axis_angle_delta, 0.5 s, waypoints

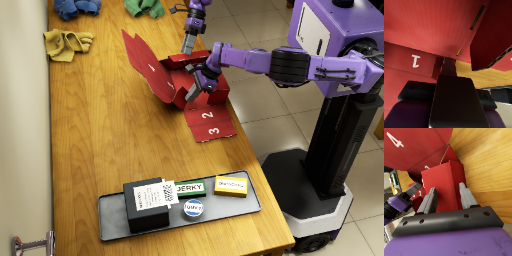R 500 -235 92, 39 47 -79, 0 -86 -52, 54. L 532 -29 41, 50 -7 -86, -3 99 -10, 0. Base. Camera 773 1020 1028, -16 -67 -73, -97 23 0

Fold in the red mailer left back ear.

right position: 0.0 0.0 -0.3; rotation: -0.73 0.69 -0.05 0.5; gripper: 5.4
left position: -1.6 -1.9 5.2; rotation: 0.23 0.15 0.96 11.8; gripper: 4.0
base: 0.0 0.0 0.0
